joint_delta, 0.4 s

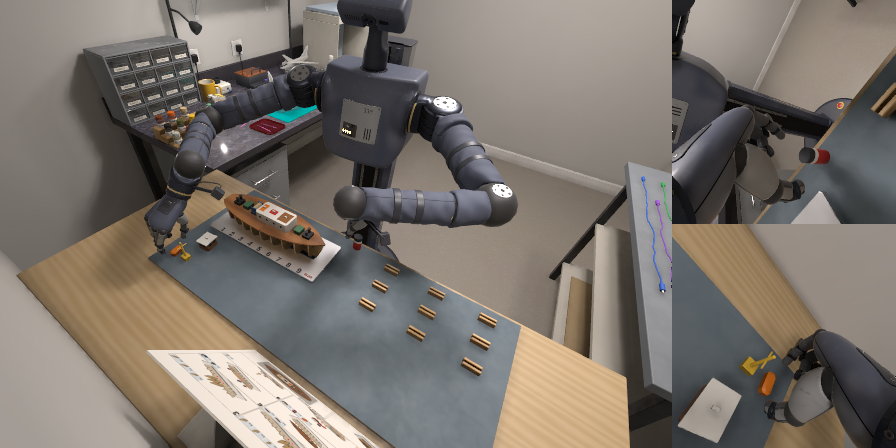R joints 61 50 -63 94 -139 71 -142, 633 -298 49, 3 -17 -98, 100 4 2, 34, tips 15 13 124, 15 81 125, 6 44 74, -10 40 66, -22 39 59. L joints 80 38 -85 103 124 -104 -134, 365 129 90, -15 -31 -94, 95 -30 -6, 41, tips 15 -8 124, 15 -85 126, 6 -44 74, -10 -40 66, -21 -39 60. Torso joints 619. Base. Camera 963 327 671, -67 -30 -67, -45 89 6

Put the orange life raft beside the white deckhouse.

R501500500500501501499500t500500500i500500501m500499500r499500500l500500499 L494506489502490505489501t500500500i500500500m500500500r500500500l501500499 T499 B500500500
